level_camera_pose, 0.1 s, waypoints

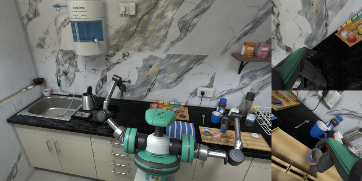R 784 939 1144, 0 100 0, 21 0 98, 69, tips 15 5 125, 24 88 125, 6 89 126, -10 40 66, -21 39 59. L -123 703 1338, 0 100 0, -20 0 -98, 96, tips 15 12 123, 21 -106 124, 4 -106 125, -13 -107 122, -28 -104 102. Base. Camera 1010, 0 45 89, 100 1 0
R696735536500600500521500598069t500500500i500500500m500500500r500500500l500500500 L469676585500600500480500402096t500500500i500500500m500500500r500500500l500500500 B500500500

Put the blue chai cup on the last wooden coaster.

R696735536499600499521501598060t500505500i499495500m500495500l501500498
